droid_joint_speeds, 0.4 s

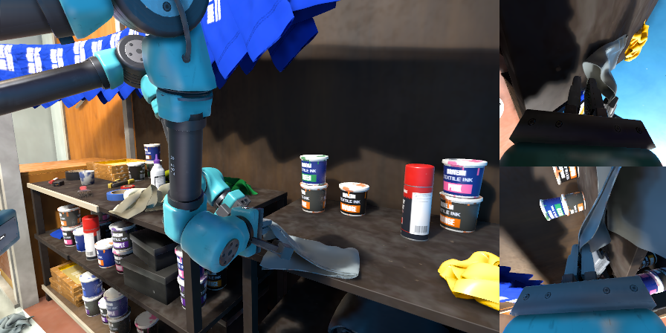R joints -11 68 112 -21 -69 -107, 690 13 773, 79 58 -17, -14 -9 -99, 3. L joints 2 60 110 -54 -31 -95, 693 97 733, 47 -65 -60, 37 -48 80, 10. Camera 437 -517 999, 38 91 -14, 92 -39 -2

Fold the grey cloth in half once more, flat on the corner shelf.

[0.00, 0.00, 0.00, 0.00, 0.00, 0.00, 1.00, 0.03, 0.00, 0.14, 0.07, -0.52, -0.13, 0.28]
